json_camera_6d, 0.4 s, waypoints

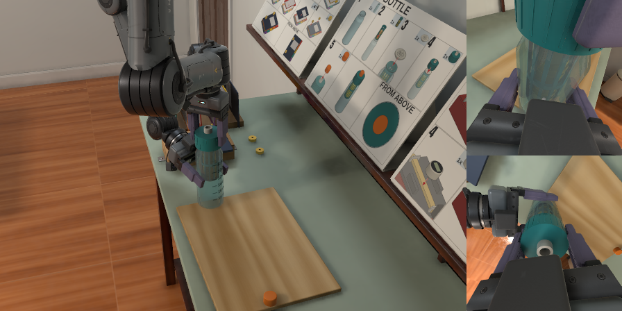R -62 -47 1354, 1 84 55, 91 22 -36, 66. L -55 50 1410, 67 63 -40, -71 39 -58, 73. Base. Camera 920, 0 -84 -55
{"right": {"position": [-0.062, -0.047, 1.354], "rotation": [0.422, -0.499, 0.757, 0.907, 0.225, -0.357], "gripper": 0.066}, "left": {"position": [-0.055, 0.050, 1.410], "rotation": [0.213, -0.673, -0.708, -0.714, 0.387, -0.583], "gripper": 0.073}, "base": [0.000, 0.000, 0.000]}

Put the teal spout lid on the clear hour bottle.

{"right": {"position": [-0.062, -0.045, 1.356], "rotation": [0.969, -0.139, 0.207, 0.249, 0.524, -0.814], "gripper": 0.056}, "left": {"position": [-0.056, 0.050, 1.409], "rotation": [0.216, -0.673, -0.708, -0.712, 0.387, -0.585], "gripper": 0.056}, "base": [0.000, 0.000, 0.000]}
